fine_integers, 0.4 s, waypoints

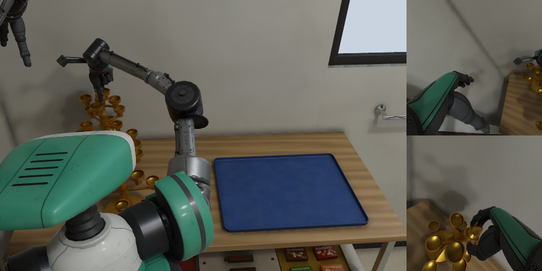R 695 -252 297, 0 -1 -100, 95 -31 0, 42, tips 12 20 123, 24 77 125, 4 77 125, -10 40 61, -22 40 55. L 478 -4 586, 11 3 -99, -95 -28 -12, 96, tips 15 12 123, 21 -106 124, 4 -106 125, -13 -107 122, -28 -104 102. Base. Camera -484 90 967, 68 -44 -58, -54 -84 1
69541,-25152,29688,25438,18376,-62,4181,1168,2000,12339,2441,7688,12463,401,7675,12490,-967,4031,6076,-2158,3987,5465,47795,-405,58641,-24412,18215,-1053,9600,1510,1200,12309,2108,-10568,12422,398,-10623,12529,-1253,-10688,12155,-2812,-10442,10219,0,0,0

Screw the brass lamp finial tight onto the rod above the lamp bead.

69710,-25260,29488,25478,18342,-56,2419,1488,3115,12397,2378,6674,12518,585,6618,12486,-967,4021,6623,-2158,3886,5865,47832,-393,58660,-24384,18199,-1109,9600,1510,1199,12309,2108,-10568,12422,398,-10623,12529,-1253,-10688,12155,-2812,-10443,10219,0,20,0
